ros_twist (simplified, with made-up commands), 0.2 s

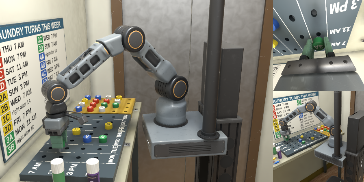R 518 250 82, 0 0 -100, 19 98 0, 32. Base. Camera 328 1158 540, -9 -95 -29, -99 10 -2

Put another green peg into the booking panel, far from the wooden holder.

twist: {linear: {x: 0.004, y: -0.001, z: -0.039}, angular: {x: 0.00, y: 0.00, z: 0.00}}
gripper: {position: 0.022}
cmd_vel: {linear: {x: 0.000, y: 0.000}, angular: {z: 0.00}}
